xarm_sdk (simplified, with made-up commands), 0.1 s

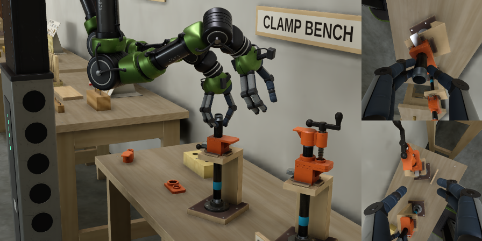R 408 -495 414, 33 -27 -91, -84 -52 -15, 61, tips 0 -40 146, 12 38 147, -12 38 147. L 408 -242 297, -4 -20 -98, 100 2 -4, 21, tips 0 19 145, 12 -20 147, -12 -17 146. Base. Camera -356 -1674 736, 39 88 -26, 91 -41 0
right.set_servo_cartesian([407.5, -495.1, 414.1, -170.6, -23.2, -62.2])
right.set_gripper_position(412)
right.move_thumb(0.0, -39.8, 145.8)
right.move_index(11.5, 38.4, 146.6)
right.move_middle(-11.5, 38.5, 146.5)
left.set_servo_cartesian([408.2, -242.0, 297.1, -177.4, 11.6, 91.5])
left.set_gripper_position(139)
left.move_thumb(0.0, 19.0, 144.6)
left.move_index(11.5, -20.3, 146.6)
left.move_middle(-11.5, -17.2, 146.1)
base.move(0.0, 0.0, 0.0)

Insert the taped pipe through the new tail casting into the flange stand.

right.set_servo_cartesian([407.7, -495.0, 414.3, -170.6, -23.2, -62.1])
right.set_gripper_position(414)
right.move_thumb(0.0, -39.7, 145.9)
right.move_index(11.5, 38.7, 146.7)
right.move_middle(-11.5, 38.8, 146.6)
left.set_servo_cartesian([408.8, -241.8, 311.9, -177.4, 11.6, 91.5])
left.set_gripper_position(192)
left.move_thumb(0.0, 24.5, 144.6)
left.move_index(11.5, -25.4, 146.5)
left.move_middle(-11.5, -22.7, 146.0)
base.move(-0.2, -0.1, 0.0)
